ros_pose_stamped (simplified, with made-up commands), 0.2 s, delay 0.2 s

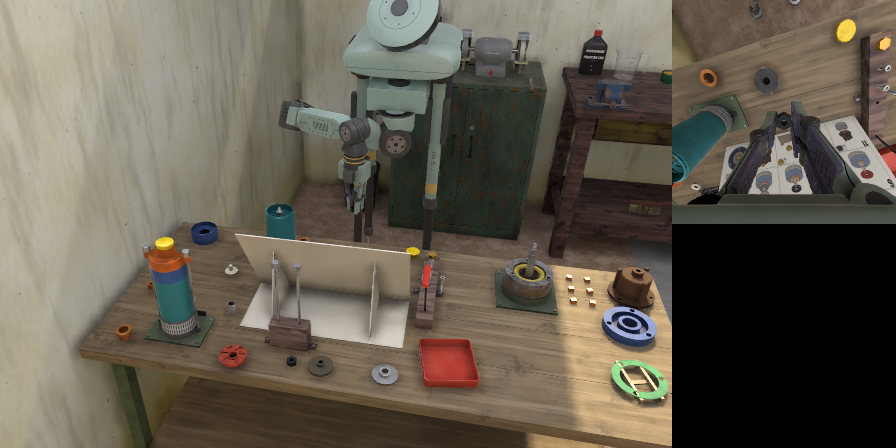R 593 -71 226, 0 1 -100, 27 96 1, 17. Base. Camera 2136 208 1142, -83 -18 -53, -21 98 0
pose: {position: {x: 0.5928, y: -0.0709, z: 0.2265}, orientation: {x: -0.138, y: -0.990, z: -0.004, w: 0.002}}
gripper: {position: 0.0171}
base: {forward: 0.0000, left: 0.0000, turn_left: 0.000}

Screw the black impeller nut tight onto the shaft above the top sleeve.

pose: {position: {x: 0.6061, y: -0.1690, z: 0.2455}, orientation: {x: -0.195, y: -0.981, z: 0.000, w: -0.002}}
gripper: {position: 0.0076}
